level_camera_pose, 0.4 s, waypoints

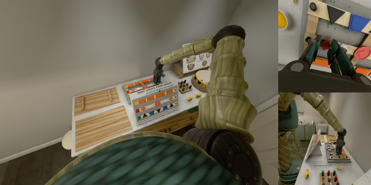R 186 739 784, 0 100 0, -93 0 -37, 29. Base. Head -27 50. Camera 818, 0 76 65, 100 0 0
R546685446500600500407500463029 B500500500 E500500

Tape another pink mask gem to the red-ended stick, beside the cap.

R547687446500600500412500453027
